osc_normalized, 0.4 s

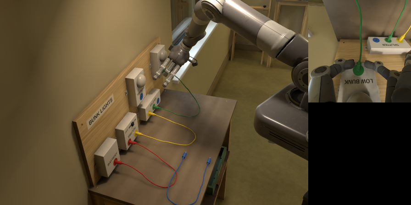R 820 -54 184, 44 30 -84, -46 88 7, 24, tips 0 -25 158, 30 125 157, 0 22 160, -30 124 157. Camera -273 885 976, 66 -50 -56, -64 -76 -7

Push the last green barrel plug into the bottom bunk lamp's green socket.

[-0.004, -0.007, -0.006, 0.000, 0.000, 0.000, 0.69, 0.000, 0.000, 0.000, 0.000, 0.000, 0.000, 0.000, 0.000, 0.000, 0.000, 0.000, 0.000]
